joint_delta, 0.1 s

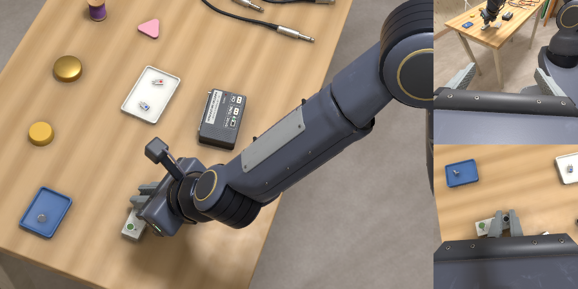R joints 53 22 19 113 72 -31 109, 413 -547 30, 34 -53 -78, -84 -55 0, 12. L joints -5 20 -1 104 45 73 58, 393 31 227, -18 -87 -46, -96 25 -9, 110. Torso joints 436. Camera 552 -111 1045, -24 -41 -88, -91 41 6

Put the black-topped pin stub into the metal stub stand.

R497484500501529504474497
